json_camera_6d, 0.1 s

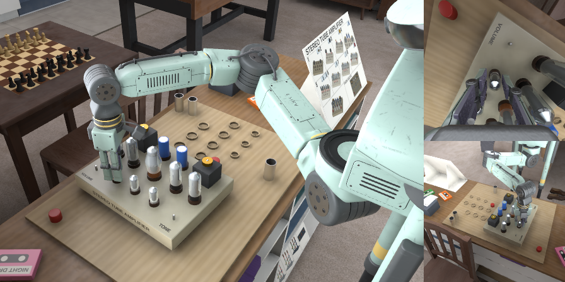R -243 71 984, -4 78 62, 12 -61 78, 29. Base. Camera 785, 4 -78 -62
{"arm": {"position": [-0.243, 0.071, 0.984], "rotation": [-0.992, -0.104, 0.068, 0.118, -0.614, 0.781], "gripper": 0.029}, "base": [0.000, 0.000, 0.000]}

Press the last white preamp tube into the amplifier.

{"arm": {"position": [-0.243, 0.072, 0.985], "rotation": [-0.992, -0.103, 0.069, 0.118, -0.615, 0.780], "gripper": 0.030}, "base": [0.000, 0.000, 0.000]}
